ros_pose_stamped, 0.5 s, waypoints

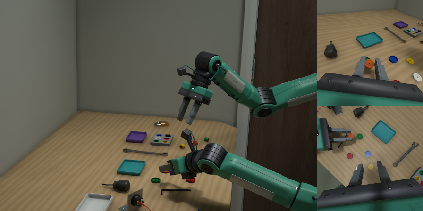R 759 -15 176, 36 26 -90, 66 -75 4, 36. L 820 140 60, 62 -66 -42, -74 -67 -5, 25. Camera 852 1678 700, 0 -96 -27, -100 -1 3
right_pose: {position: {x: 0.7586, y: -0.0149, z: 0.1761}, orientation: {x: -0.910, y: -0.346, z: -0.219, w: 0.061}}
right_gripper: {position: 0.0359}
left_pose: {position: {x: 0.8197, y: 0.1402, z: 0.0595}, orientation: {x: 0.765, y: -0.355, z: 0.499, w: 0.199}}
left_gripper: {position: 0.0248}

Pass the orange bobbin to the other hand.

right_pose: {position: {x: 0.7586, y: -0.0149, z: 0.1758}, orientation: {x: -0.910, y: -0.346, z: -0.219, w: 0.061}}
left_pose: {position: {x: 0.8231, y: 0.1512, z: 0.0390}, orientation: {x: 0.775, y: -0.340, z: 0.486, w: 0.216}}
left_gripper: {position: 0.0149}
